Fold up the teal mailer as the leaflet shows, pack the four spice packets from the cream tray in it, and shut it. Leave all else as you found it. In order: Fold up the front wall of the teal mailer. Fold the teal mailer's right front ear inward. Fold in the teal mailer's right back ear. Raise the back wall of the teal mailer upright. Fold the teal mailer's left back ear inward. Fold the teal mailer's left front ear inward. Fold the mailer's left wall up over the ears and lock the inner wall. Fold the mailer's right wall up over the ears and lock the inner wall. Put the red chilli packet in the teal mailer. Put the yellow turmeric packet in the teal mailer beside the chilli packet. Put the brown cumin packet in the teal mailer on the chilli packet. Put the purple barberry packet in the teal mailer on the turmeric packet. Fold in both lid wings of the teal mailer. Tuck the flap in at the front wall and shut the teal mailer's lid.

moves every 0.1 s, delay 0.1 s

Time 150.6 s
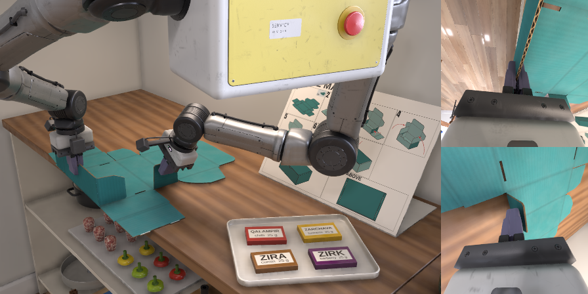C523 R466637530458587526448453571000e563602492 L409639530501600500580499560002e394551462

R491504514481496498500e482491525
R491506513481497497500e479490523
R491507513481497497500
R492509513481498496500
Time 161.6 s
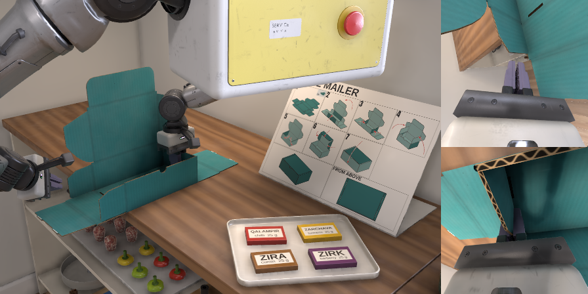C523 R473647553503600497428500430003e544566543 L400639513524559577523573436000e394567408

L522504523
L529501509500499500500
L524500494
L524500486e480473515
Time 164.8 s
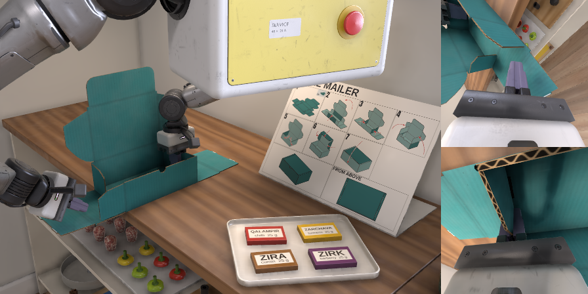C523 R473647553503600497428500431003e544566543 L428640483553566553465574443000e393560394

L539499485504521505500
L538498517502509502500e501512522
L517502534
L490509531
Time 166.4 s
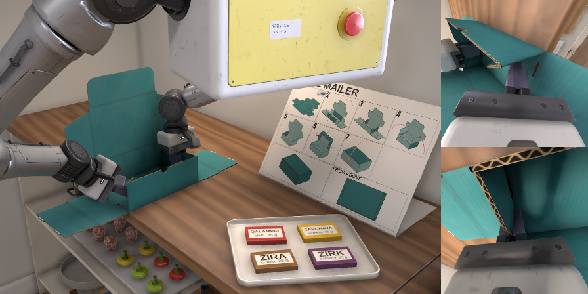C523 R473647553503600497429500430003e544566543 L441643510559566545452574454000e398573419

L482499469
L493500486
hold
hold
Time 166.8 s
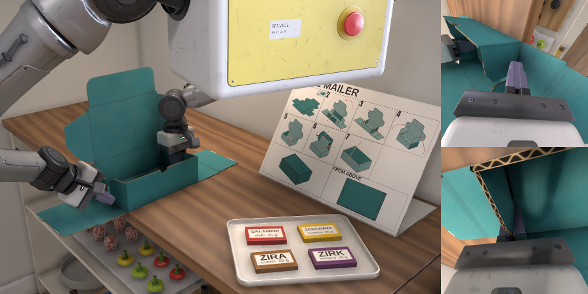C523 R473647553503600497429500430003e544566543 L437643502560566545452575454000e396571412

L500500499
hold
hold
L480496489501498501540
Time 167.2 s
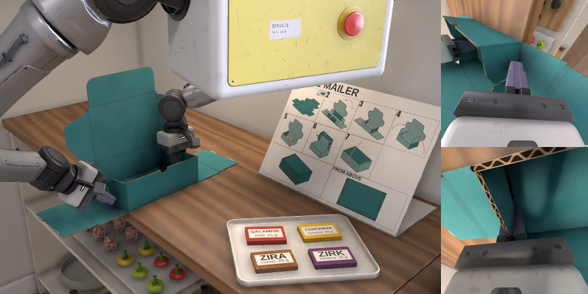C523 R473647553503600497428500430003e544566543 L437643502560566545452574454000e396571412

L460493479502495503540
L448492471503494503540
L451495471503495502540
L453501469502497501540
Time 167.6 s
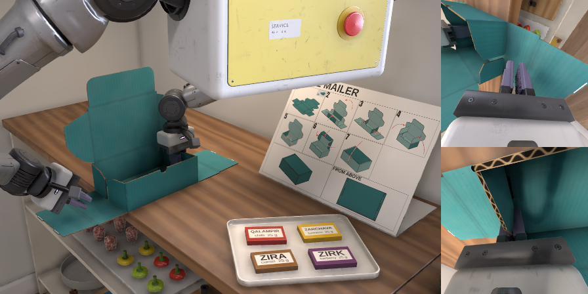C523 R473647553503600497428500430003e544566543 L419640492554567551453575453017e393563401

L455506467500499501533e497488481
L457511466e500492485
L460515468500500500500e503498490
L471527475
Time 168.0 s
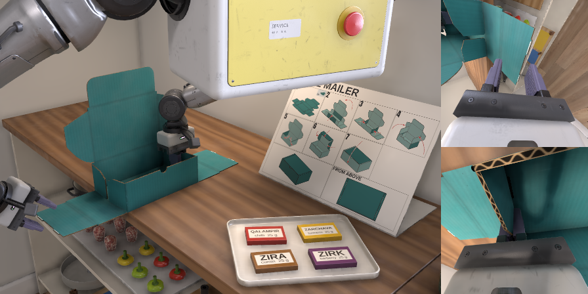C523 R473647553503600497428500430003e544566543 L401644478553567552452574453050e393560394

L484540486
L498547497
L507546505
L520532518
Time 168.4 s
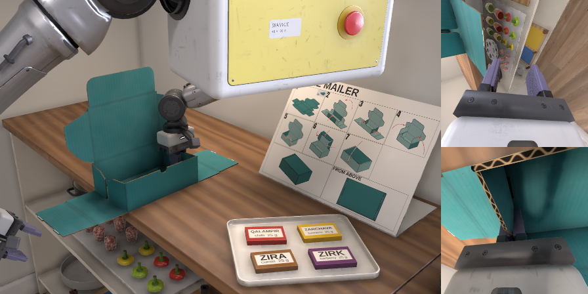C523 R473647553503600497428500430003e544566543 L397661476553566552453575453050e400573401

L529513527
L521484520e491491499
L507460507e477472484
L501446501500500500500e474464479
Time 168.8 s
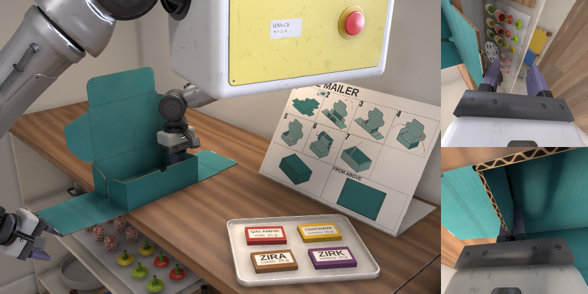C523 R473647553503600497428500430003e544566543 L405657484553567552452574453050e398571401

L508446506502500498500e479467484
L516450514503500497500
L520453519503500496500
L525459524504500496500
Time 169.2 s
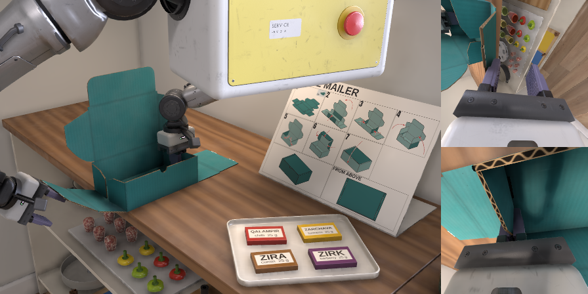C523 R473647553503600496428499430003e544566543 L411636489555564554455577455050e391560397

L530465529504500496500
L534475532503500496500
L535485533503500496500
L529497527501500498500
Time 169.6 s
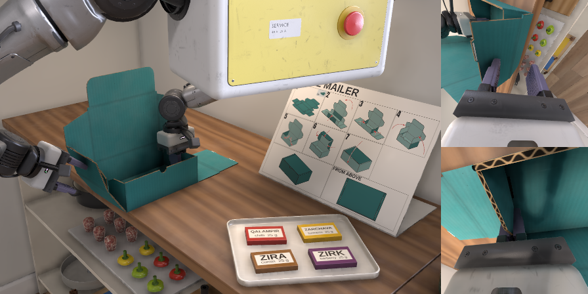C523 R473647553503600497428500430003e544566543 L423625501558558557459581459050e390561403

L523506521
L519510517499500502500e503509521
L518511516498501503500
L514510514495500506500
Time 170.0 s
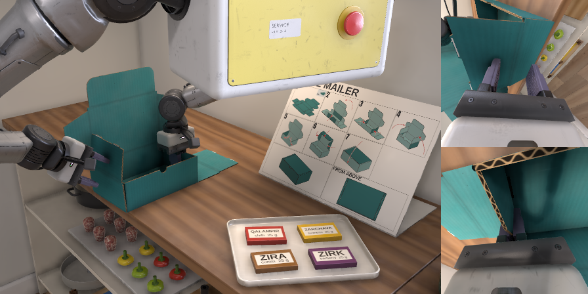C523 R473647553503600497428500430003e544566543 L432628510557560556457580458051e392565411

L511510510491500509500
L509510507488500511500
L507510505487500513500
L505509504486500514500
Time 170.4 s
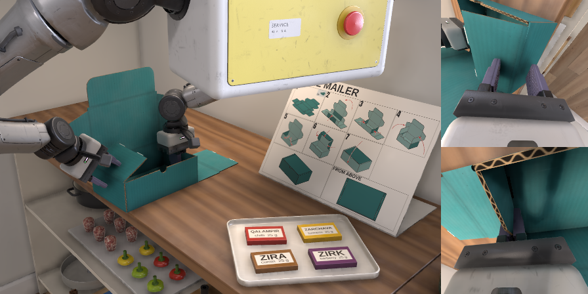C523 R473647553503600497428500430003e544566543 L435632513547575547447566447050e391564421

L503509502486500514500
L502509501486500514500
L502509500486500514500
L502510500486500514500
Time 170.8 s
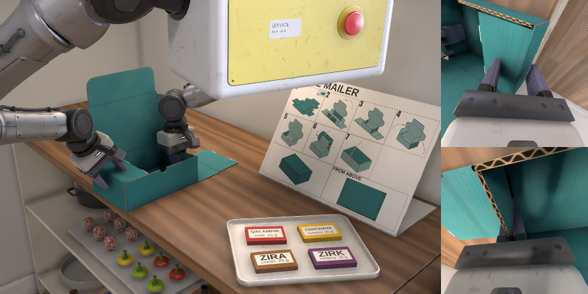C523 R473647553503600497428500430003e544566543 L436635514531590531436544437050e392566429

L501511500486500514500
L501512500486500514500
L501512499486500514500
L501513498486500514500e512504529
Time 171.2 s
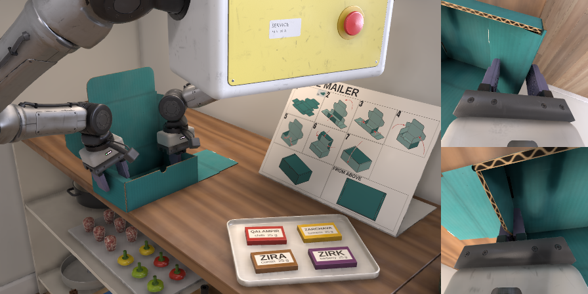C523 R473647553503600497428500430003e544566543 L437639515513598513430518431051e396568439

L500513498487500513500e512504528
L499509499491500509500
hold
hold
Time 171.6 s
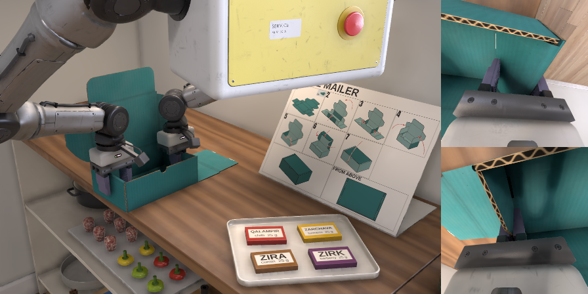C523 R473647553503600497428500430003e544566543 L437643515500600500429500429051e399569447

hold
L497503496500500500460
L495505493500500500460
L493506491500500500460
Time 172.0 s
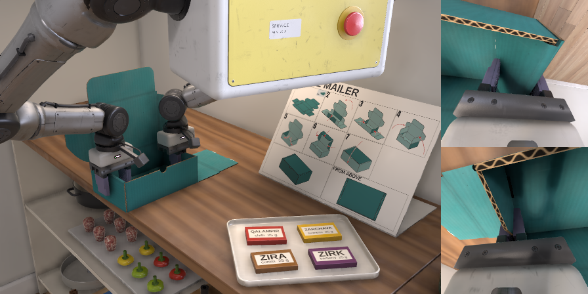C523 R473647553503600497428500430003e544566543 L436643514500600500429500429051e399569446

L493505492
L495503494500500500460
L497501496499500500461
L498501496499500501500
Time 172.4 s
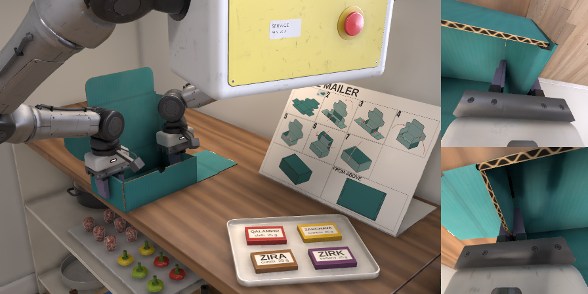C523 R472647552503600497429500430003e544566543 L435644513501600501429501430026e398569444

hold
hold
hold
hold
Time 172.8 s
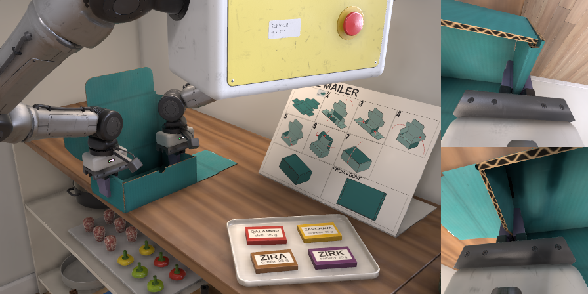C523 R472647552503600496429500430003e544566543 L433644512500600500429500430009e398569444

L502506501500499500497
L502509501
L502513501
L502516501500500499500
L502518501500500499507
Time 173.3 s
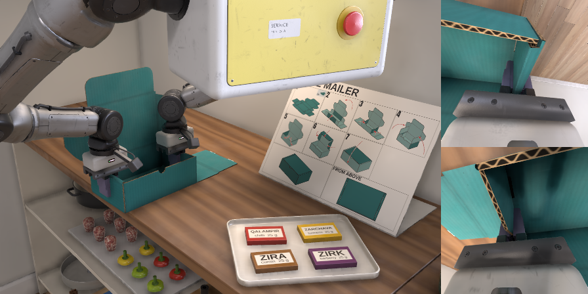C523 R472647552503600496429500430003e544566543 L433644512499600500429499430009e398569444

L503518500
L503515499
L503516499
hold
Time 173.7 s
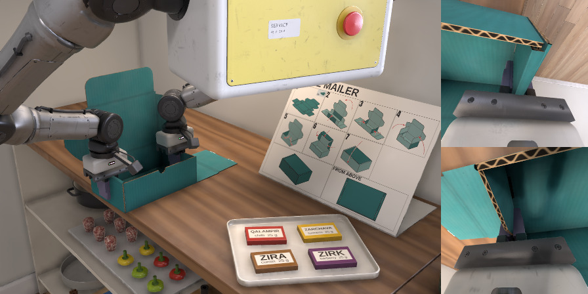C523 R472647552503600496428500430003e544566543 L433646512499600500429500430010e399570444

hold
L504508499
L504502499
L504500499
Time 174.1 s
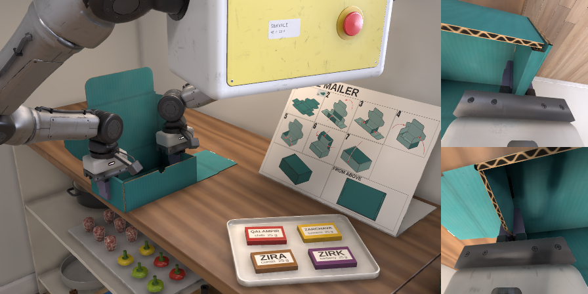C523 R472647552503600496428500430003e544566543 L433646512499600500429500430009e399570444

hold
hold
hold
R501500500500500500500
hold
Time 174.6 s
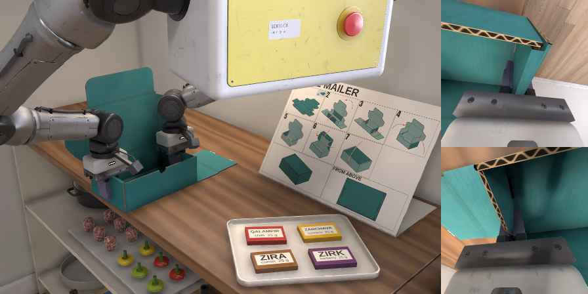C523 R472647552503600497429500430003e544566543 L434646512500600500429500430009e399570444

hold
L500501500
hold
R499500499500500500540 L500501500500500500490
R499500499500500500540
R500500499500500500540
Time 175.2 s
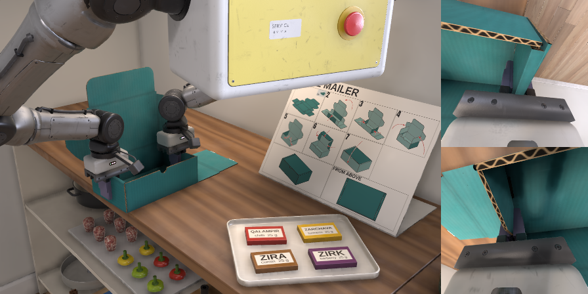C523 R473647553503600497429500430003e544566543 L434646512500600500429500429009e399570444

R500501499500500500540
R501501501500500500538
hold
hold
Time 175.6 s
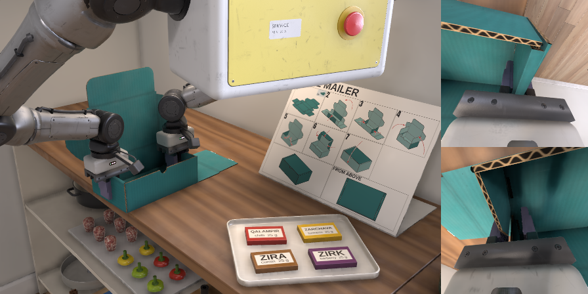C523 R473647552503600497429500430035e544566543 L434646512500600500429500429009e399570444

R500501500
hold
hold
R501497499
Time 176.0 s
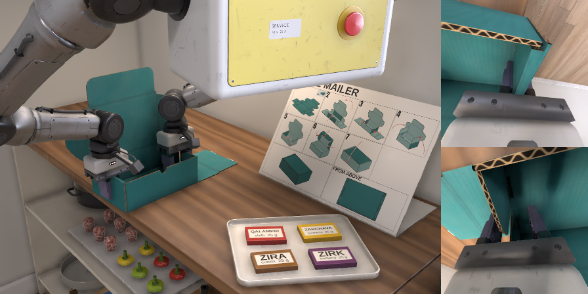C523 R473647552503600497429500430050e544566543 L434646512500600500429500429009e399570444

R502482498500501500500
R502467497501501501500
R502457497503500502500
R501458498502499503500 L497501497
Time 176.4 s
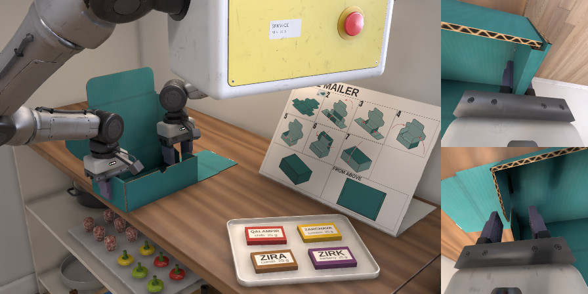C523 R473635551502600499428500430050e549562548 L434646512500600500429500430009e399570444

R500469506498497505500 L485500482500497500500
R498483514493495507500 L472500467500494500500
R499493519491493509500e510494507 L467500461500493500500
R502497523490493509500 L470499465500493500500
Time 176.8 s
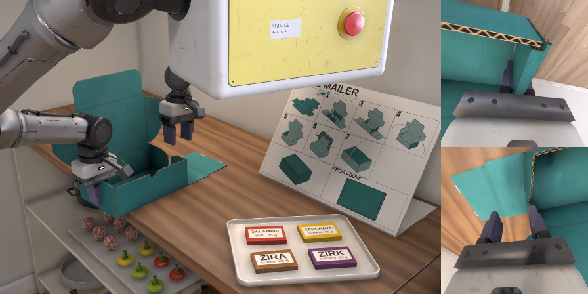C523 R473626555492599491434488426050e555558552 L425646501500600500434500425009e393567433

R508503531490495509500 L477499472500494500500
R510509533489496509500 L481500477500495500500
R510514529490496509500 L484500481502497498500
R508514523491497508500 L487500485504498496500
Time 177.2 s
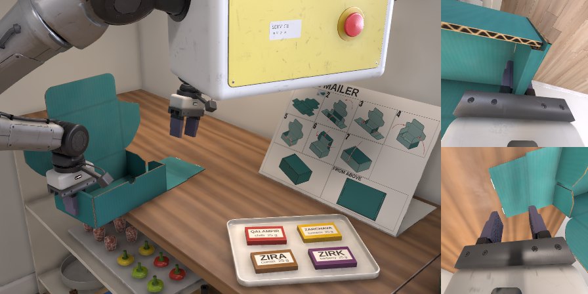C523 R476629568481595476441469425050e557559551 L417646490501600501439501421009e389562422

R506515515493499506500 L491499491508499494500
R503511507494500504500 L496499495511499492500
R502502502496500503500 L498499498512500491500
R499491499498500502500 L499500498512500490500
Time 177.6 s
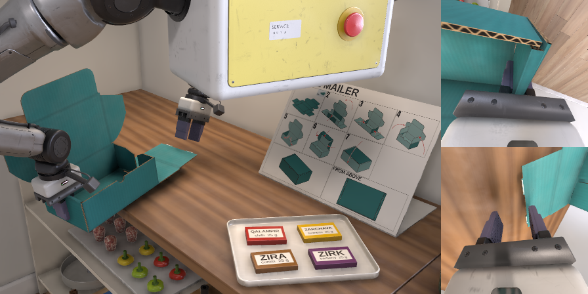C523 R478633572475591467445458428050e556562549 L414645488511598514441518421009e387559414

R498483498499500502500 L499500499512500490500e496490486
R494483493499500501500 L498500499511500491500
R486491482 L498499499508500495500
R478494472499500500500 L499500499504500498500
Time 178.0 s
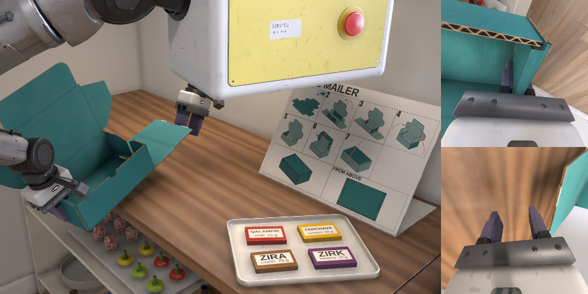C523 R475627569474590466445457428050e557560550 L414645487522593529444536425009e386555409

R480479473 L500500499501500499500
R485459480499500501500e504486510
R484450481497500503500e503483511 L501499502499500501500
R478457472493500505500e497491505 L501500501496500503500
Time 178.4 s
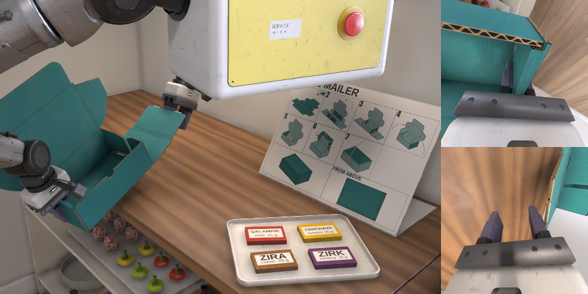C523 R468614559472589464446454429050e558557553 L414645487523593530445537426009e386555409

R469472461489500508500e490504496 L500500500494500505500
R466488456487500510500e484514489 L500501500492500506500
R468506458487500510500 L501500501492500507500
R472519464489500509500 L502500502492500506500
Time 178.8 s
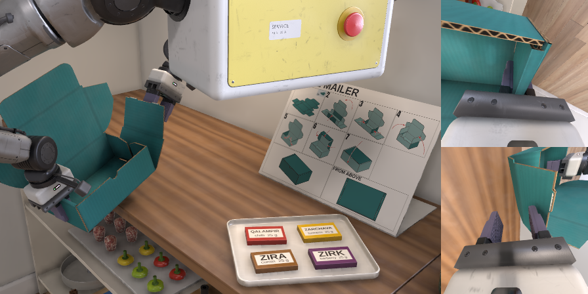C523 R455607542462578450453437438050e552561549 L414645487516597520442526422009e386557412

R479525473493500506500 L502500501494500505500
R486524482496500503500 L500499501496500504500
R490523487498500502500 L501499502497500502500
R490524488 L501499502497500502500
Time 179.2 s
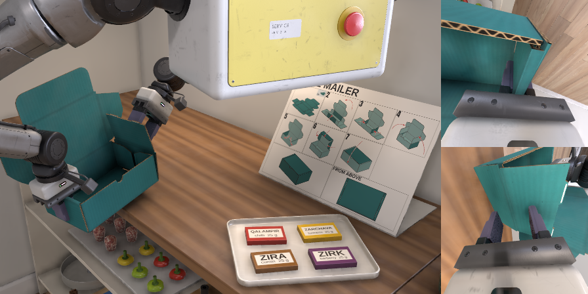C523 R448617533458571444457430444050e546568542 L414646488509599512441515421009e387559415

R492527490503500498500 L501500501496500503500
R495528493508500494500 L501499502496500504500
R498527496512500491500 L502499503496500504500
R499524499514500489500 L502498503496500503500
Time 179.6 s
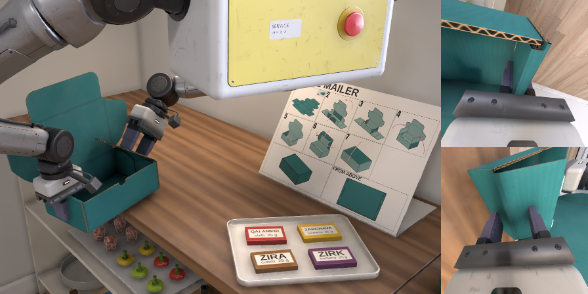C523 R446628530462578450453438438050e541570538 L415646488503600504441505420009e388560419

R499521499516500488500 L501499502497500502500
R499518500517500487500e482489500 L501499502498500501500
R499516499517500487500e480489499
R500513500516500487500e479490496 L501500500499500500500
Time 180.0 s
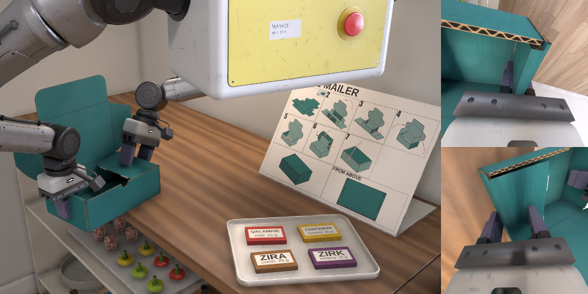C523 R446635530477592470444462426050e533567537 L415646489500600500441500420009e388561421

R500512500516500488500e478491493
R500512500516500488500
R500514500516500487500
R500512500515500488500
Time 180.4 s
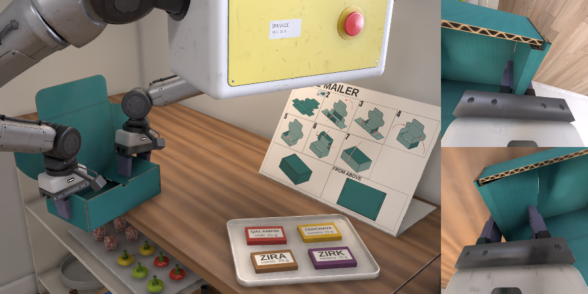C523 R446640530494599491440489421050e524564533 L415646489500600500441500420009e389561421

R500507500510500493500
R501503500
hold
hold
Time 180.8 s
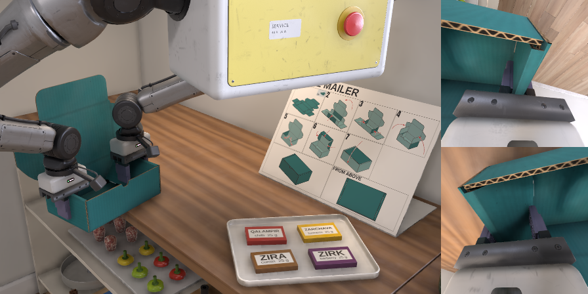C523 R445642530500600500440500420050e521563530 L415646489500600500441500420009e389561421

hold
R502502502500501499460
R504504504500501499460
R505505505500500500460
R505504506
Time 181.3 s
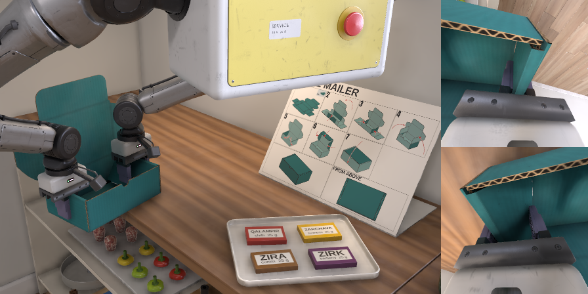C523 R447643531500600500439500421051e521564530 L415646489500600500440500420009e389561421

R505504505 L500500500500500500500
R504503505500500500460
R502502503500500500466
hold
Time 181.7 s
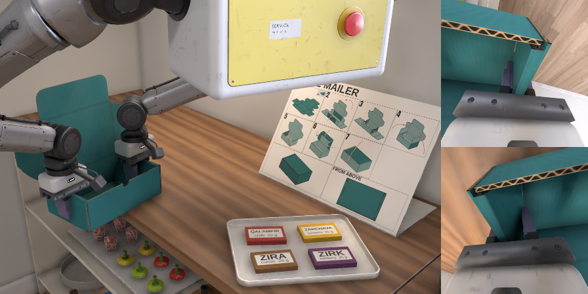C523 R448644532499600499440498420024e523564531 L415646489500600500440500420009e389561421

hold
hold
hold
hold
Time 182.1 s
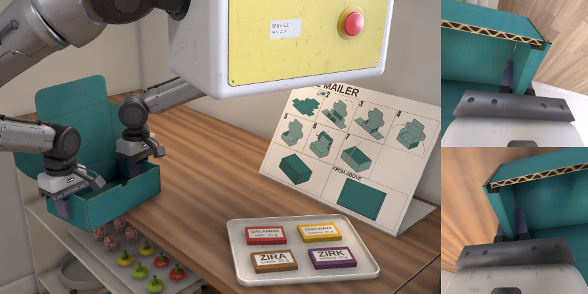C523 R448644534500600500440500420009e523564532 L415646489500600500440500420009e389561421

hold
R499506498500501500507
R499509498
R499512498
R499516497499501500500
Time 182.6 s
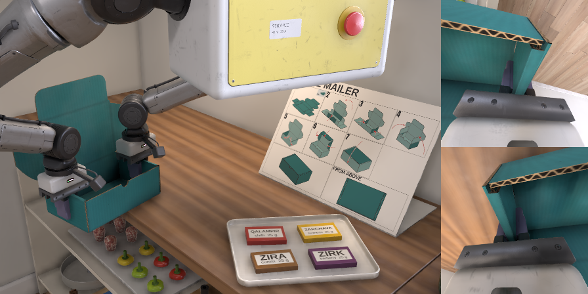C523 R448644534500600501440501420009e523564531 L415646489500600500440500420009e389561421

R499518497
R499520497499501500507
R500519497
R500516497
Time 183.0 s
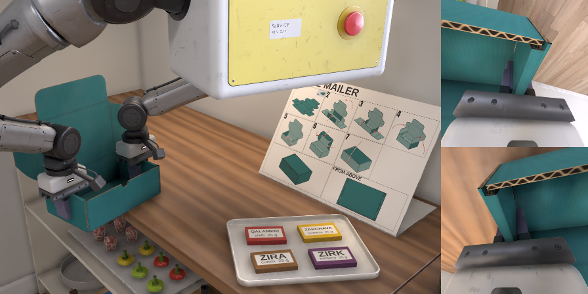C523 R448646534500600501440501420010e522565530 L415646489500600500440500420009e389561421

hold
hold
R501508497
R501502497
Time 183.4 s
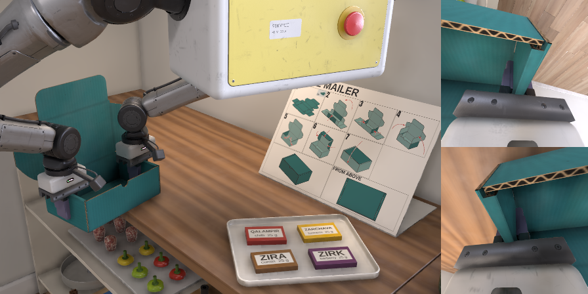C523 R448646534500600501440500420009e522565530 L415646489500600500440500420009e389561421

R501500497
hold
hold
hold
R504501502500505500490 L500500509500504499500
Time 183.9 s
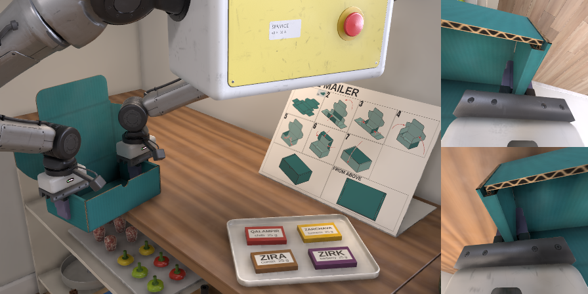C523 R448646534500600500440500420009e522565530 L415646488500600500440500420009e389561421

R509501506500509500500 L498500519500508499500
R514501511500513500500 L499500530500512499500
R517501513500514500500e516500512 L499500534500514499500
R517501512500516500500e516499513 L499500536500515499500
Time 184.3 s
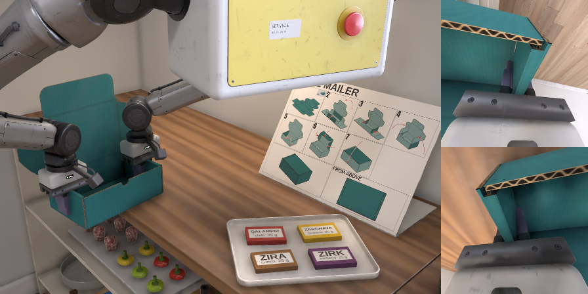C523 R452646537500600500430500429009e527565534 L413646497500600500430500429009e390563429

R516501512500515500500 L500500536500514499500
R514501511500514500500 L501500533500513499500
R511501508499511500500 L502500527500510499500
R506501504500507500500 L501500516500506500500
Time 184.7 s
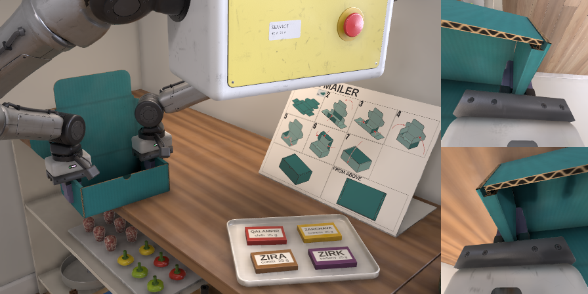C523 R459646542500600500417500444009e533565538 L412646510500600500417500444009e393564440

hold
L501500501
hold
B500500499
B500501489
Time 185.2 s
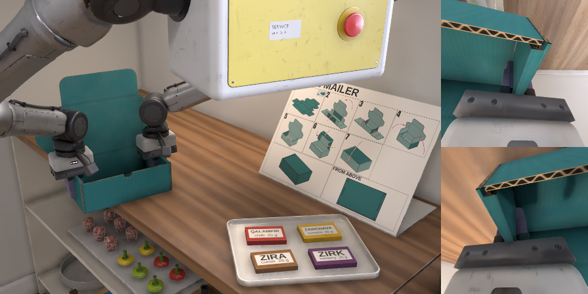C523 R460646543500600500415500447009e534565538 L412646513500600500415500447009e393564442

B500501471
B500500453
B500499444
B500500445
